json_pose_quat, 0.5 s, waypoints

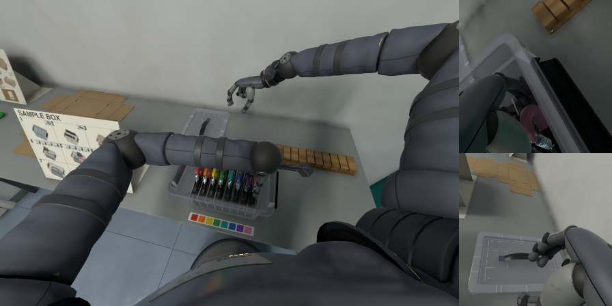R 607 -167 240, -8 35 -93, 76 63 17, 44, tips 15 18 124, 24 76 125, 6 77 125, -10 40 66, -22 39 60. L 322 -162 128, -24 15 -96, -87 41 28, 76, tips 15 -1 124, 23 -92 125, 7 -92 125, -10 -41 62, -21 -39 57. Base. Camera 122 -18 618, 57 -14 -81, -24 -97 0
{"right": {"position": [0.607, -0.167, 0.240], "rotation": [0.112, -0.405, -0.896, -0.145], "gripper": 0.044, "thumb": [0.015, 0.018, 0.124], "index": [0.024, 0.076, 0.125], "middle": [0.006, 0.077, 0.125], "ring": [-0.010, 0.040, 0.066], "little": [-0.022, 0.039, 0.060]}, "left": {"position": [0.322, -0.162, 0.128], "rotation": [0.064, 0.527, -0.838, -0.128], "gripper": 0.076, "thumb": [0.015, -0.001, 0.124], "index": [0.023, -0.092, 0.125], "middle": [0.007, -0.092, 0.125], "ring": [-0.010, -0.041, 0.062], "little": [-0.021, -0.039, 0.057]}, "base": [0.000, 0.000, 0.000]}

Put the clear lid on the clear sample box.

{"right": {"little": [-0.021, 0.039, 0.060]}, "left": {"position": [0.326, -0.153, 0.193], "gripper": 0.075, "thumb": [0.015, -0.002, 0.124], "index": [0.023, -0.093, 0.125], "ring": [-0.010, -0.041, 0.065], "little": [-0.021, -0.039, 0.060]}}
